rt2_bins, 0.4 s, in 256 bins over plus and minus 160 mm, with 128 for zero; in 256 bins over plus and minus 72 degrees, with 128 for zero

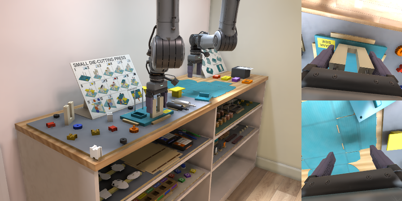R 349 -489 962, 0 0 -100, 0 100 0, 94. L 227 45 909, 1 0 -100, 1 100 0, 92. Base. Camera -498 977 1307, 60 -74 -30, -77 -63 0

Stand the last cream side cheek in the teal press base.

0 128 128 128 128 128 128 0 129 130 173 128 128 129 6 128 128 128
